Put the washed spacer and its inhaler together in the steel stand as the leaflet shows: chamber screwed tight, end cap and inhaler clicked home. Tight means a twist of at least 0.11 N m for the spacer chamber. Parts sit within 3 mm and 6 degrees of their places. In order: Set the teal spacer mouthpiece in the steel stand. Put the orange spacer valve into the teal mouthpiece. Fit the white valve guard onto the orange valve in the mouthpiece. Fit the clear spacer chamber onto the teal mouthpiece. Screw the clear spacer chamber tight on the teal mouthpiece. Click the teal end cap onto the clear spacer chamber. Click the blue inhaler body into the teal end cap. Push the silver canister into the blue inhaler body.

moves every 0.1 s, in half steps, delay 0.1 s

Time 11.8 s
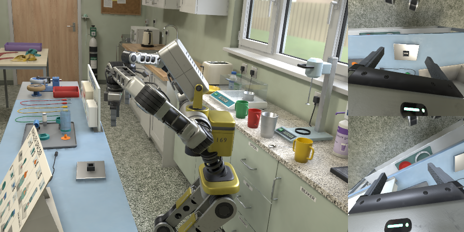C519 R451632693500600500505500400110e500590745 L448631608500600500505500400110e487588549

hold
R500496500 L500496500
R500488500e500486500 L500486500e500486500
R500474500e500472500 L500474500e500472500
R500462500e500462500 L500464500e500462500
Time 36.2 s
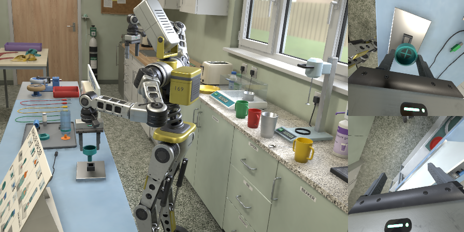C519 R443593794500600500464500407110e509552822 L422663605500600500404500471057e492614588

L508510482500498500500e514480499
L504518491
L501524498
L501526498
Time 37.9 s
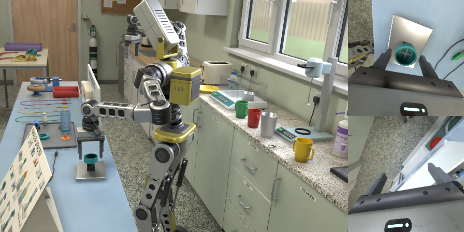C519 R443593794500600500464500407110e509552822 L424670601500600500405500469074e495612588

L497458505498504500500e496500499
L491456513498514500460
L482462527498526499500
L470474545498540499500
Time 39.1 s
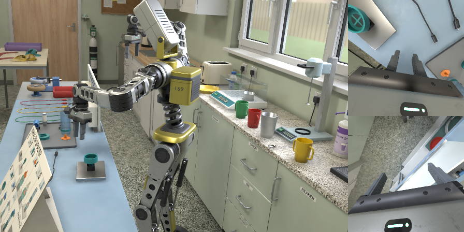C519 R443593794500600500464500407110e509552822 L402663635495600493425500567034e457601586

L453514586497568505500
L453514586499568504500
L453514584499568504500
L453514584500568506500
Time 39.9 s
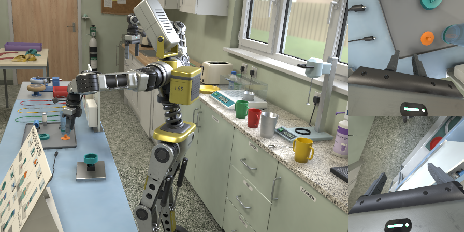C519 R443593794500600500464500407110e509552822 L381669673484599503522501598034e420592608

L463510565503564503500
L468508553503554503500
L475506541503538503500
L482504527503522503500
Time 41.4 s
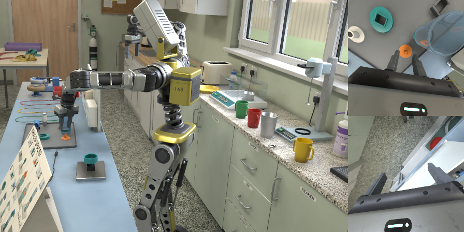C519 R443593794500600500464500407110e509552821 L371674689484598513567501574034e410593622

L502538500
L500534500
L500526500
L500516500
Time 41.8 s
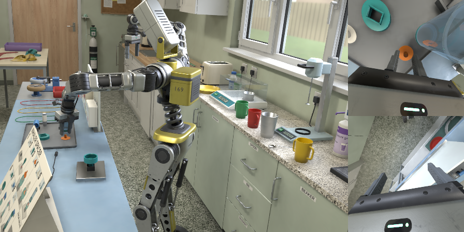C519 R443593794500600500464500407110e509552821 L371681689485598514567500574034e409597623

hold
hold
L500498500500500500474
hold
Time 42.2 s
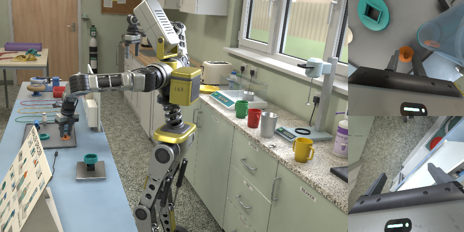C519 R443593794500600500464500407110e509552821 L371683689485598514567500574034e409598624

L500500500
hold
hold
L500500500500500500496
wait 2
L500492500
L501480498
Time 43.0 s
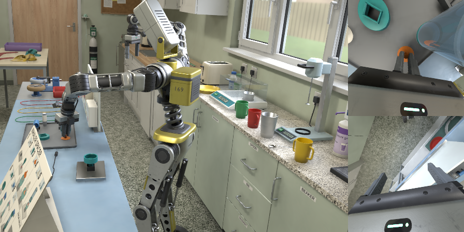C519 R443593794500600500464500407110e509552821 L371683689485598514567500574012e409598624

L506466492
L514460480
L529460458e530478453
L543468434
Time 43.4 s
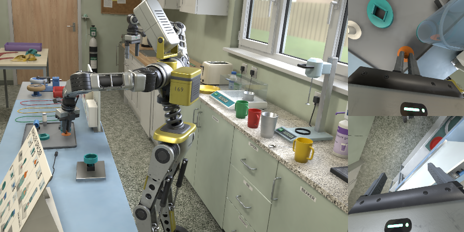C519 R443593794500600500464500407110e509552821 L373676686484598514567500574012e411595620

L557478414
L564484402
L563484398
L561482398
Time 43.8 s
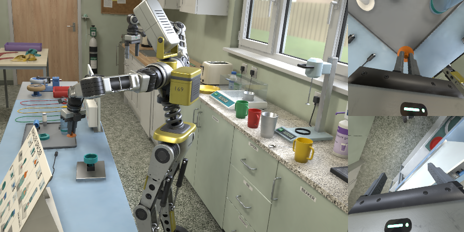C519 R443593794500600500464500407110e509552821 L386670667484598514567500574012e426594601

L561478398
L559474397
L557472397
L555470396e641534479
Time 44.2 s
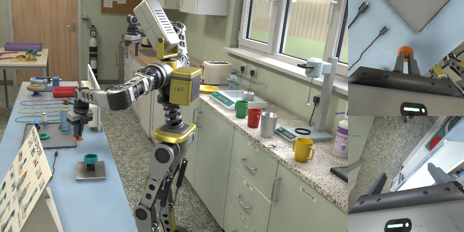C519 R443593794500600500464500407110e509552821 L400665644484598515567500574012e455600586

L555468396e631532496
L553468396e619522508
L555472396e609516516
L555478396e596508522
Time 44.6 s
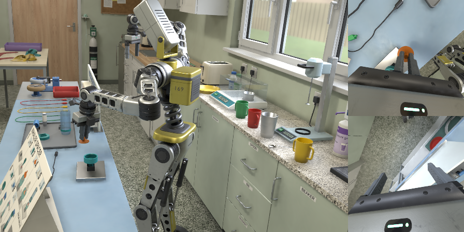C519 R443593794500600500464500407110e509552822 L412658622484598514567500574012e485607585

L554492402e586506524
L553506413e572504525
L545518433e553502522
L536522454e537502518
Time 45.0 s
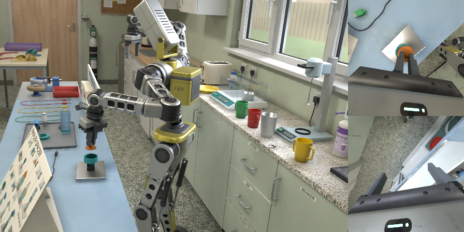C519 R443593794500600500464500407110e509552822 L425657601484598514567500574012e504609591

L522518474
L509510487
hold
L500502500
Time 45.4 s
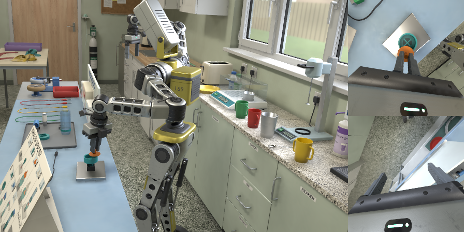C519 R443593794500600500464500407110e509552822 L429661596485598514567500574012e509609594

hold
hold
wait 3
L493500506
L486502512
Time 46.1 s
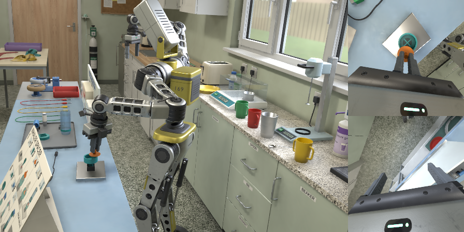C519 R443593794500600500464500407110e509552822 L429661597485598514567500574012e509609594

L480506519
L477510522500500502500
L482516517
L490524511e491510498
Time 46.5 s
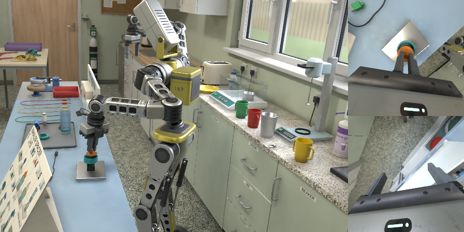C519 R443593794500600500464500407110e509552822 L424663601484598514567500574012e506609592

L497528505
L498526500e500494498
L500520500e495480495
L500514500e495482495
